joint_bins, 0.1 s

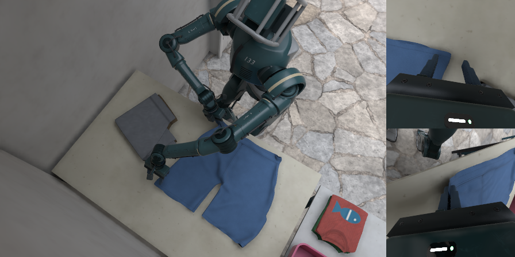R joints 75 9 -113 107 -105 42 -110, 253 107 37, -21 44 -87, -45 75 49, 3. L joints 84 15 -120 46 -95 54 71, 669 219 53, 33 20 -92, 51 -86 0, 58. Torso joints 435. Base. Camera 604 630 1498, -13 -36 -92, -90 43 -4

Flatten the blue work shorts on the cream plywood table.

128 128 128 128 128 128 128 0 126 126 127 125 127 128 125 122 128 128 128 128
